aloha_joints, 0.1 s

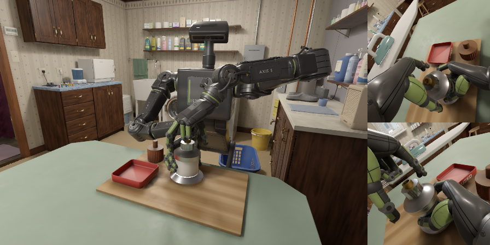R joints 48 9 -75 110 -19 -92 147, 508 75 52, 68 60 -42, 67 -75 1, 63, tips 16 9 124, 24 86 125, 6 87 125, -10 43 56, -22 41 51. L joints 115 38 -111 101 100 -46 14, 509 78 123, 0 2 -100, -66 75 1, 96, tips 15 10 123, 24 -104 125, 6 -103 125, -10 -40 66, -21 -39 59. Torso joints 316. Base. Camera 1017 256 355, -89 -34 -29, -36 93 2
[2.005, 0.659, -1.937, 1.762, 1.740, -0.805, 0.237, 1.00, 0.015, 0.010, 0.123, 0.024, -0.104, 0.125, 0.006, -0.103, 0.125, -0.010, -0.040, 0.066, -0.021, -0.039, 0.059, 0.832, 0.166, -1.315, 1.912, -0.340, -1.610, 2.563, 0.66, 0.016, 0.009, 0.124, 0.024, 0.086, 0.125, 0.006, 0.087, 0.125, -0.010, 0.043, 0.056, -0.022, 0.041, 0.051, 0.316, 0.000, 0.000, 0.000]

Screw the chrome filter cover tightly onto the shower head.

[2.099, 0.608, -2.035, 1.860, 1.475, -0.835, 0.821, 1.00, 0.015, 0.010, 0.123, 0.024, -0.104, 0.125, 0.006, -0.104, 0.125, -0.010, -0.040, 0.066, -0.021, -0.039, 0.059, 0.830, 0.166, -1.314, 1.909, -0.339, -1.606, 2.567, 0.50, 0.021, 0.067, 0.103, 0.021, 0.054, 0.118, 0.006, 0.056, 0.118, -0.010, 0.043, 0.056, -0.022, 0.041, 0.051, 0.316, 0.000, 0.000, 0.000]
